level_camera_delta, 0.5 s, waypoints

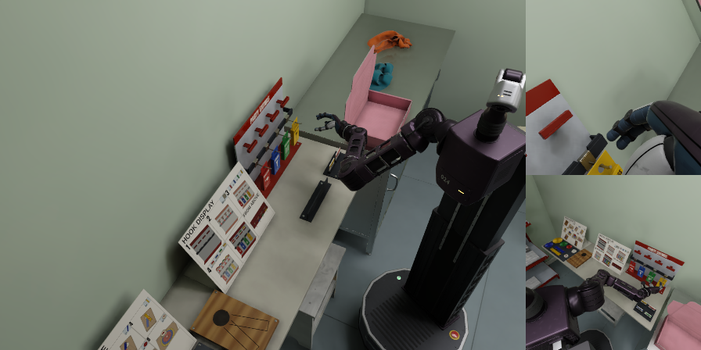R 153 1262 1394, -94 27 19, 19 -4 98, 58, tips 12 4 105, 20 74 105, 6 74 105, -8 33 55, -18 33 50. Base. Camera 1527, -5 75 66, 100 6 0

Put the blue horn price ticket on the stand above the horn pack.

R536543483524474451462t500519500i500481500m500481500r500500499l500500500 B500500500
